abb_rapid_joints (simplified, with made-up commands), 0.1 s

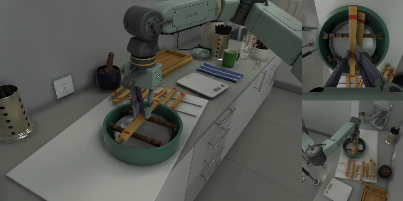R joints 48 106 -86 115 -74 86 -24, 654 88 105, 0 0 -100, 100 3 0, 17. Torso joints 586. Base. Camera 402 524 467, 39 -74 -54, -88 -48 2
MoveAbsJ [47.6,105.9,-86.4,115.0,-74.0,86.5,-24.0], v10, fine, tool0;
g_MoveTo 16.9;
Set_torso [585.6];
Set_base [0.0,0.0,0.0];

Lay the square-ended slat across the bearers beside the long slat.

MoveAbsJ [47.7,105.6,-86.8,115.2,-74.4,86.1,-24.0], v40, fine, tool0;
g_MoveTo 9.3;
Set_base [-0.1,-0.1,0.0];
